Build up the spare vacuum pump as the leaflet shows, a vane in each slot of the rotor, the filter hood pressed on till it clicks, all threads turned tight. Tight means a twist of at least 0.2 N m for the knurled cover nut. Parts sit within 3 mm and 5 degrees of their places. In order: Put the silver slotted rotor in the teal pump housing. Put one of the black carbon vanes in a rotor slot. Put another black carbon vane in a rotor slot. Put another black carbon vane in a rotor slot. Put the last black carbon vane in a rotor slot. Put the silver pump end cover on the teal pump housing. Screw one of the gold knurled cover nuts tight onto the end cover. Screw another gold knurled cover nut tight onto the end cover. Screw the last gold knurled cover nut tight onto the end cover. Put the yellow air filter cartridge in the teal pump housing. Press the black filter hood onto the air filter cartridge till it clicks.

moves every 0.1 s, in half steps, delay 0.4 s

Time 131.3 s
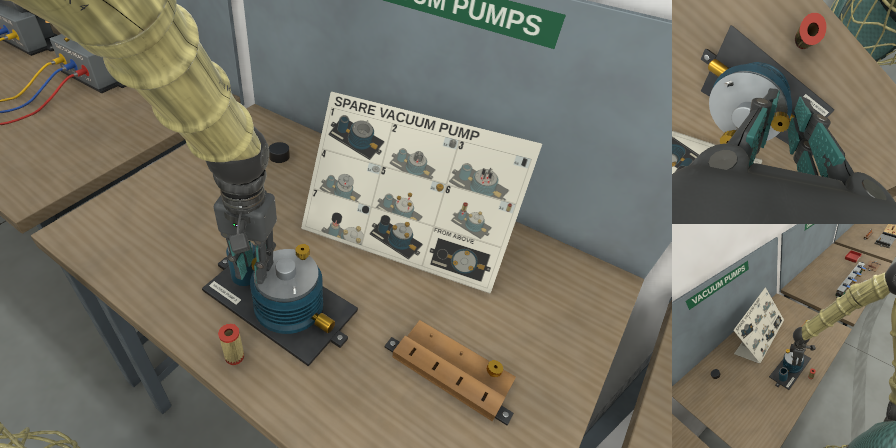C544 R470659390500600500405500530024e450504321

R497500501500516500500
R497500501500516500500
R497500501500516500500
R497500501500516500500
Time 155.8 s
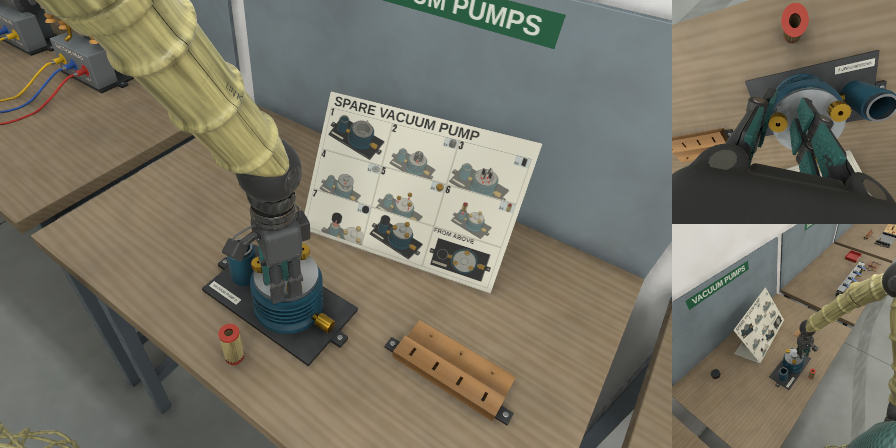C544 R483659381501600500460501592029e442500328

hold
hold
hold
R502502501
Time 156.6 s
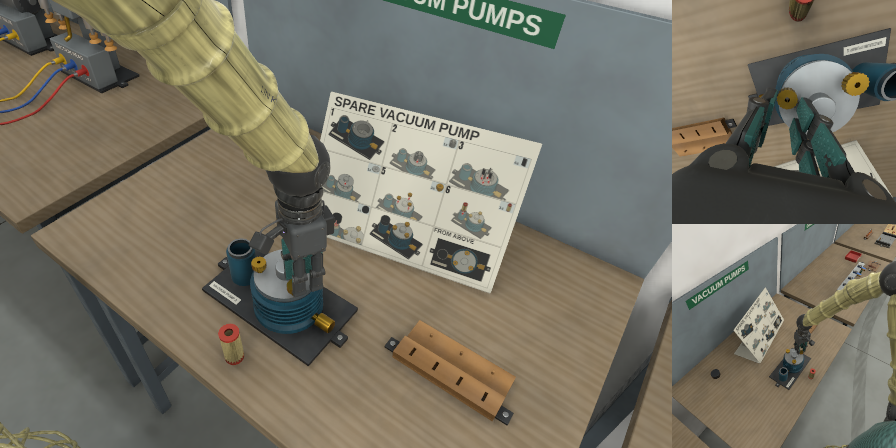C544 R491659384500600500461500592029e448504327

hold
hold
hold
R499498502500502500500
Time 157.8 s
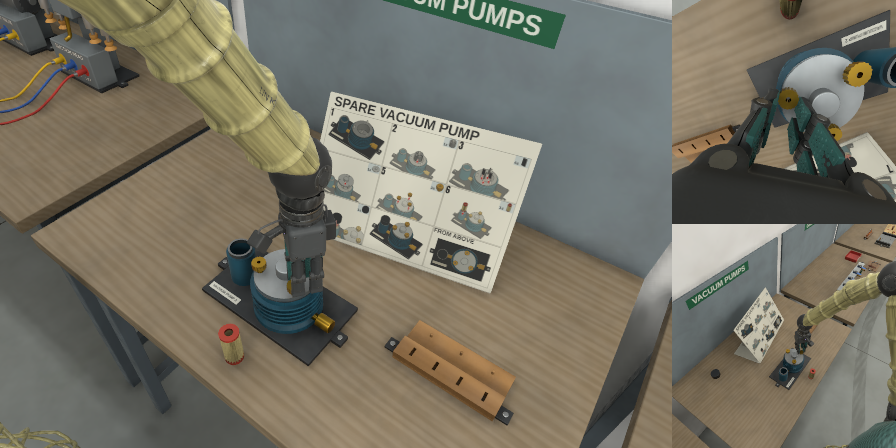C544 R492659383500600500473500596023e446504329

R498498499500518500500
R498498499500518500500
R498500499500516500500
R497500501500516500500
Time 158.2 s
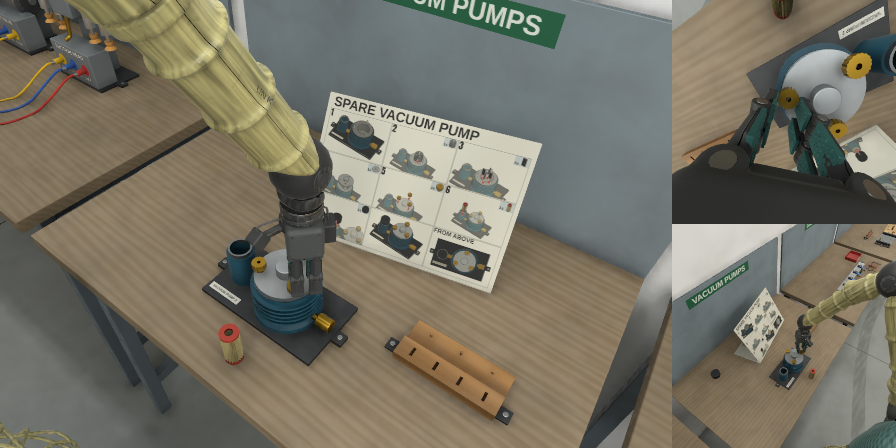C544 R492659383500600500484500599024e445503331

R497500501500516500500
R500500500500516500500
R498500499500526500500
R499500497500536500500
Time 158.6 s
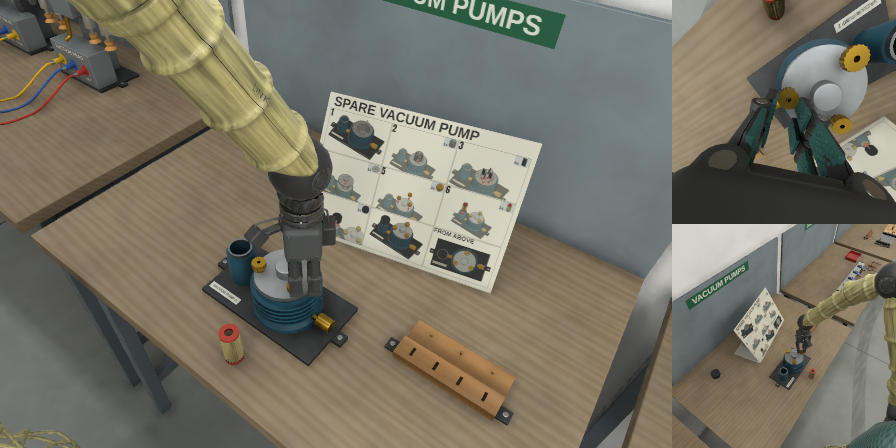C544 R492659382500600500495500600024e443503333

R498498496500540500500
R497498498500538500500
R498498499501526498500
hold
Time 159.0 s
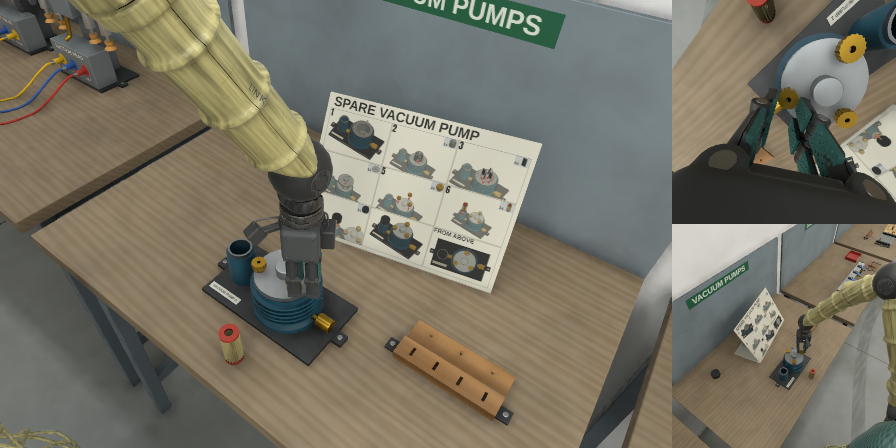C544 R492659381500600500511500599025e441502335

R501500503500502500500
hold
R501500503500502500500
R499500502500512500500e498500503
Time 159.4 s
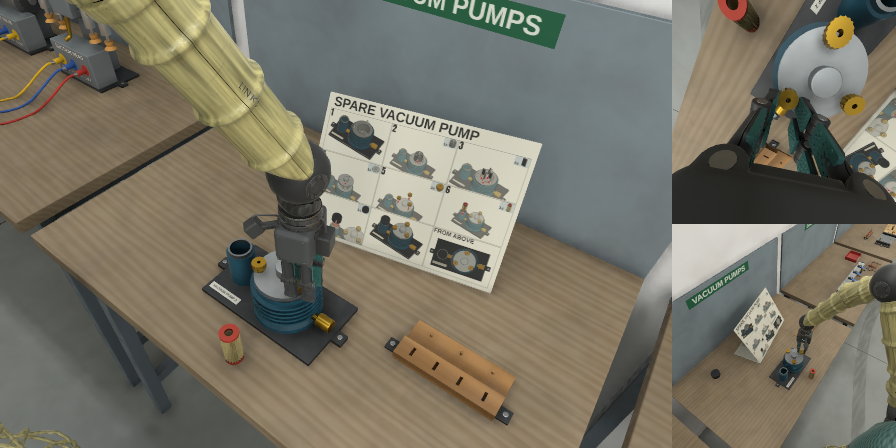C544 R492659380500600500533500594024e438502339

R497500501500524500500
R498500499501530498500
R498500499501530498500
R499500502500524500500
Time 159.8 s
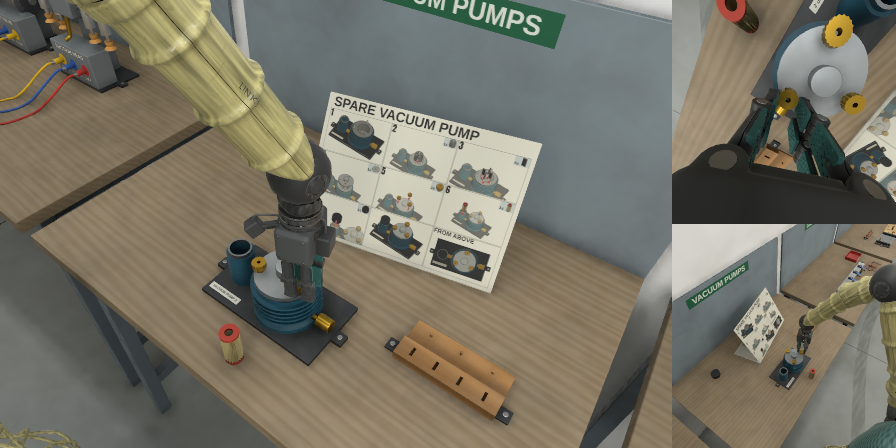C544 R492659380500600500535500594023e438502339

hold
R501500503
hold
R499500502500500500500
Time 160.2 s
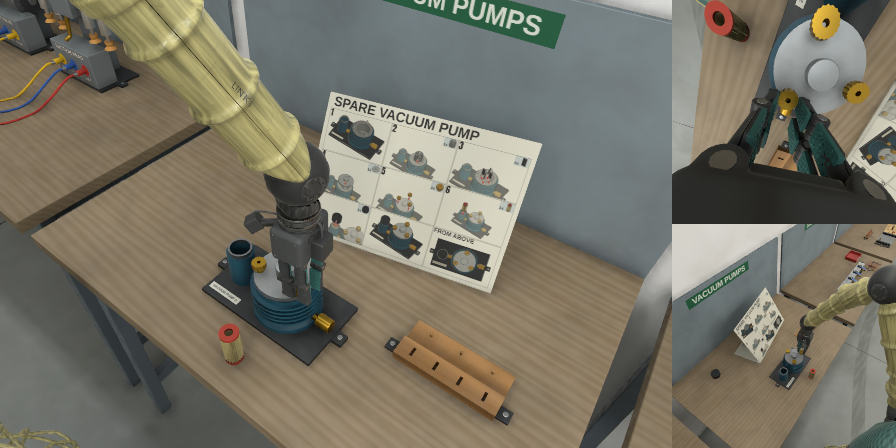C544 R491659380500600500552500586024e435501342

hold
hold
hold
R499500502500500500510
R499500502500500500505
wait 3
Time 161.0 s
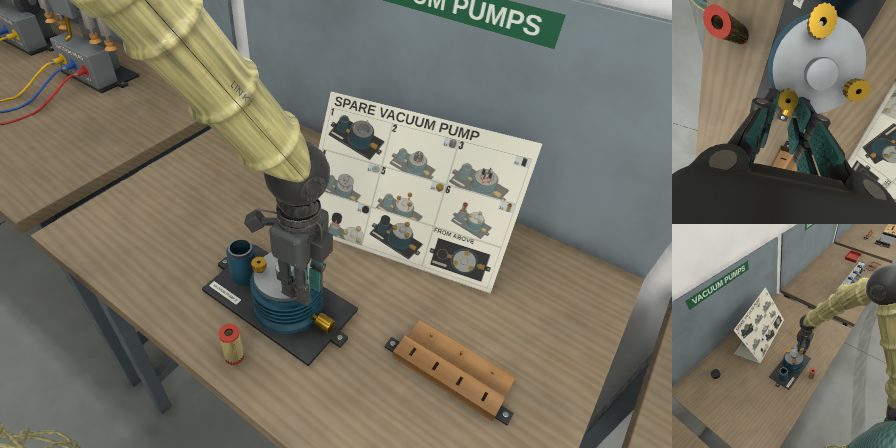C544 R491659379500600500553500585023e435501343

hold
hold
hold
R498498499500502500500
R498496499500504500500
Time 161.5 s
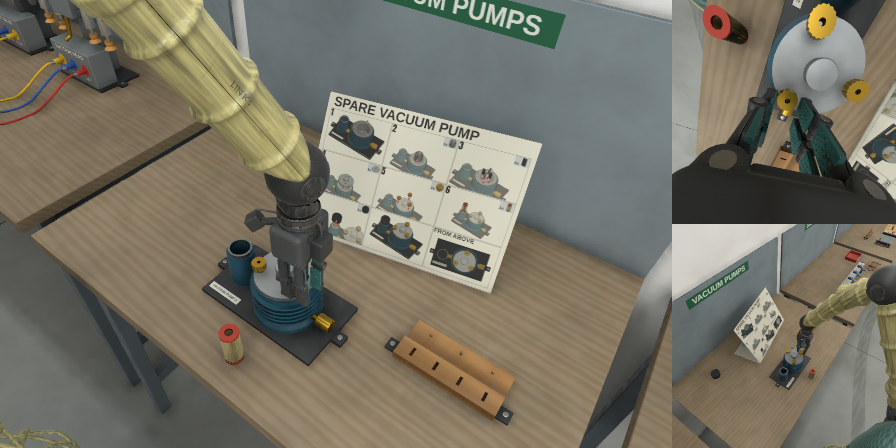C544 R491659380500600500553500585029e435501343

hold
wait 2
R499486502500498500500
R496472499500494500523
R483468493500482500500
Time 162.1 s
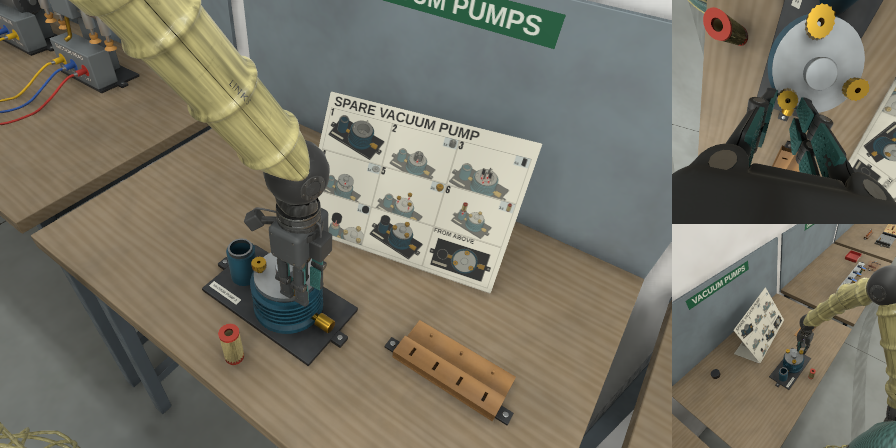C544 R491659379500600500555500584029e434501343

R470472487500470500500
R462484481500464500500
R457494481500464500500
R456500480500464500500
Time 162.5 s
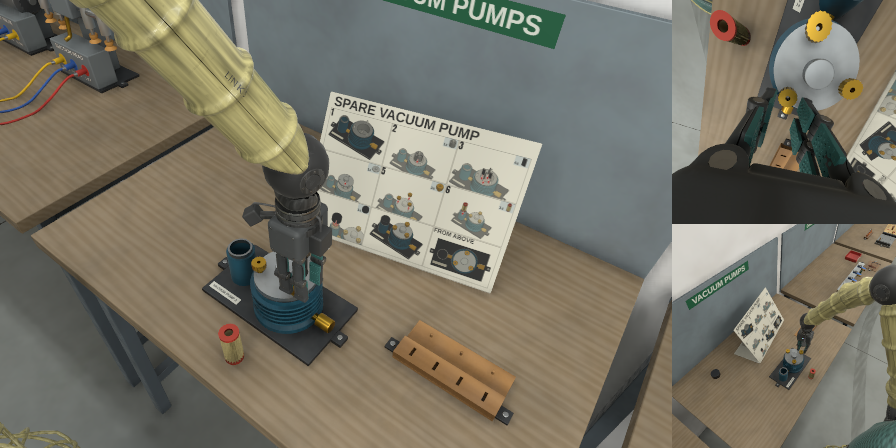C544 R491656380500600500553500585030e433499341

R456502480500464500500
R456506480499464502500
R457510481499466502500
R457514481500466500500
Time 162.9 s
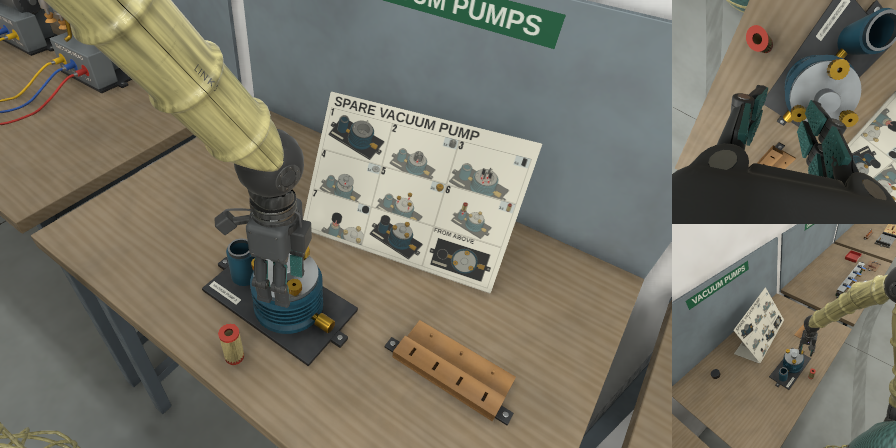C544 R482652376500600500527500596052e429495334

R457516481500464500500
R459518482499464502500
R463524483499464502500e515504488
R468532486500464500500e521510497
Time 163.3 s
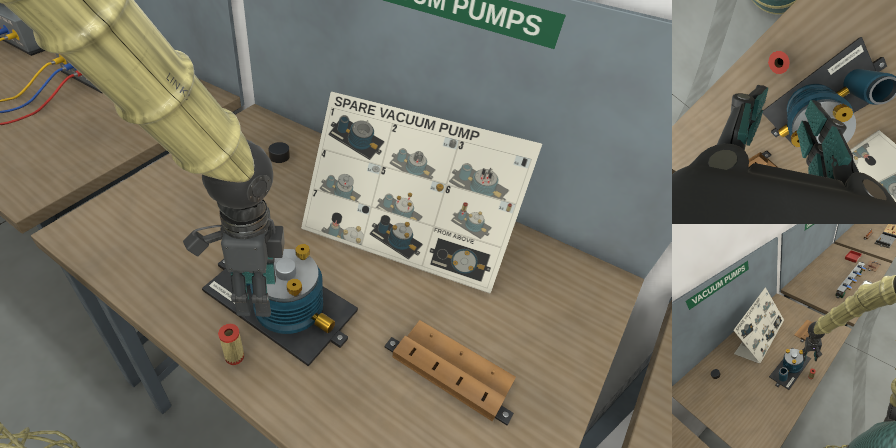C544 R472654371500600500500500600052e428493328

R475536488500468500500
R483532493500480500500
R491526496499490502500
R497514501
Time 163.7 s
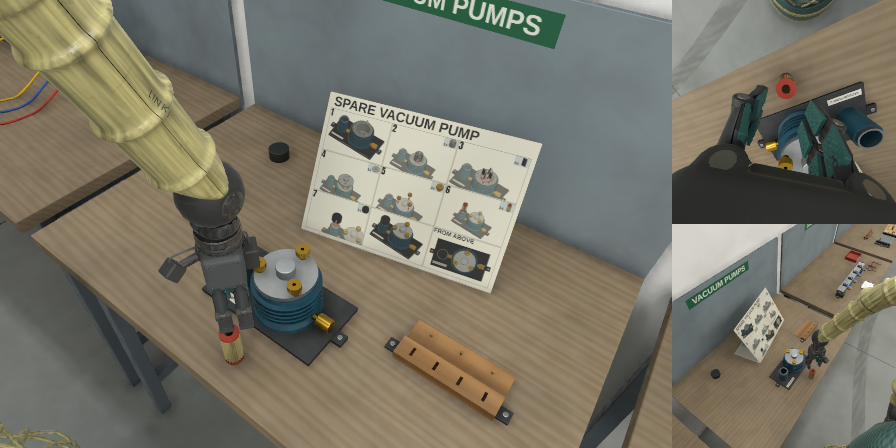C544 R465658368500600500476500597052e430493326

R500504500500500500500
hold
hold
hold
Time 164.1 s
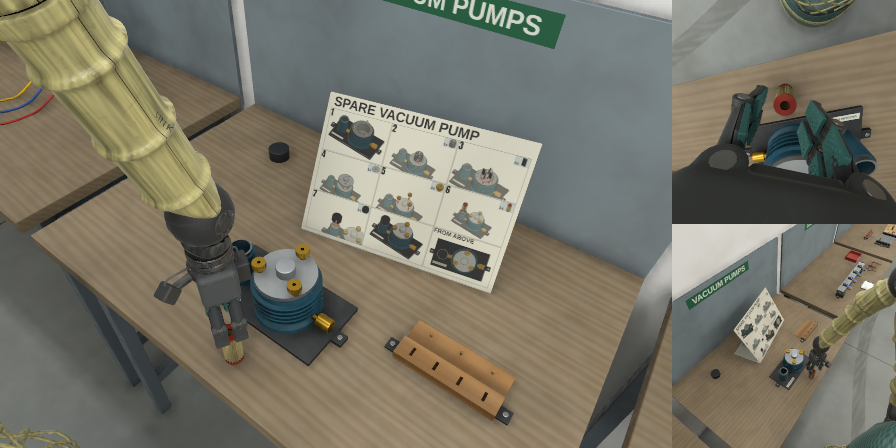C544 R461665366500600500460500592052e434496329

hold
hold
R499512502
R498526503
R498530503
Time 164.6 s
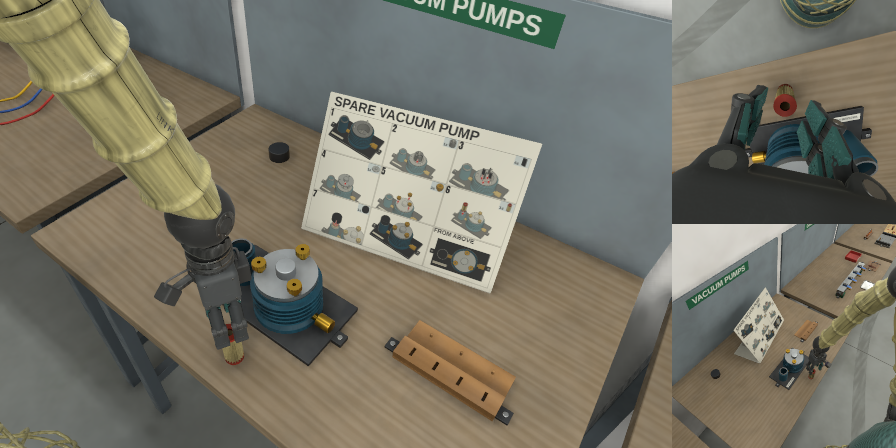C544 R461665366500600500460500592052e434496329

R499524502
R498512499
R498504499
hold
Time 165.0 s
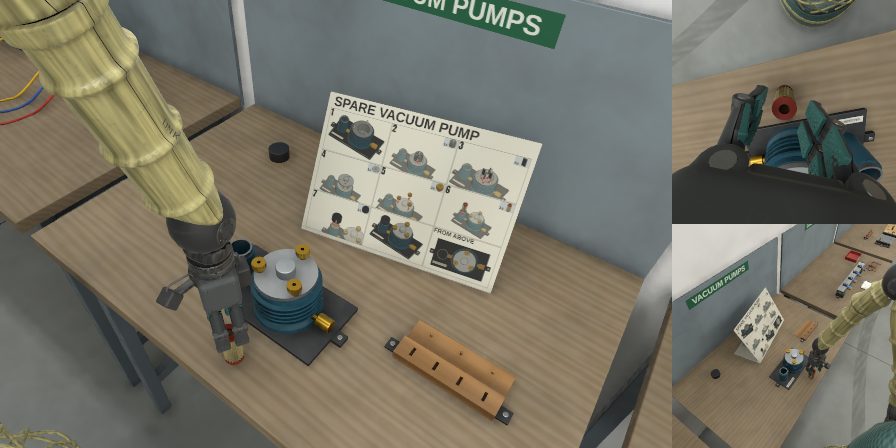C544 R461669366500600500460500592052e436498332

R499500502500500500476
hold
hold
hold
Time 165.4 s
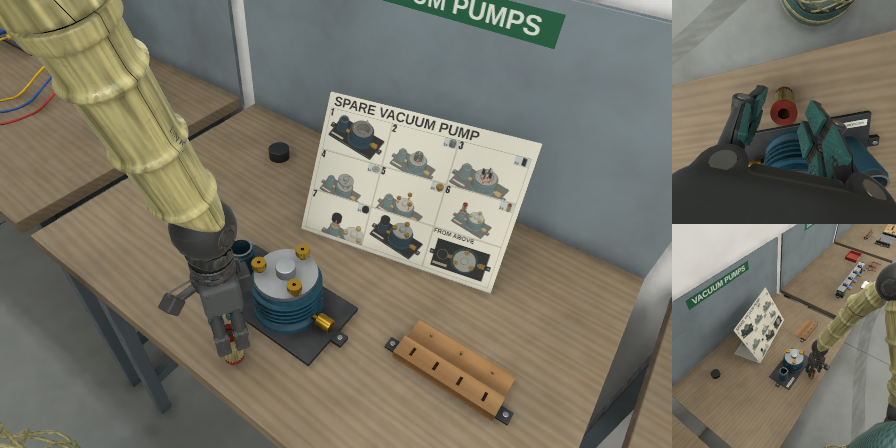C544 R460672366500600500460500592052e437500335

R500500500
hold
hold
R500482500
